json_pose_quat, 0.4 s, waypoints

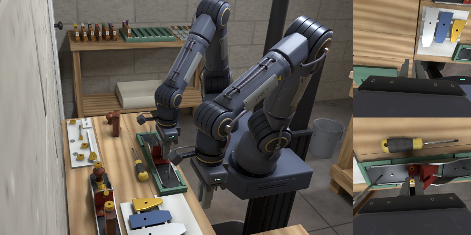R 340 31 917, 0 -3 -100, 1 -100 3, 12. L 353 407 1030, 0 0 -100, 0 -100 0, 17. Base. Camera 651 1018 1612, -29 -83 -47, -95 30 6
{"right": {"position": [0.340, 0.031, 0.917], "rotation": [0.017, 1.000, 0.003, -0.002], "gripper": 0.012}, "left": {"position": [0.353, 0.407, 1.030], "rotation": [0.001, 1.000, 0.001, -0.002], "gripper": 0.017}, "base": [0.000, 0.000, 0.000]}

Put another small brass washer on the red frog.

{"right": {"position": [0.339, 0.029, 0.897], "rotation": [0.016, 1.000, 0.005, -0.001], "gripper": 0.010}, "left": {"rotation": [0.003, 1.000, 0.002, -0.001]}}
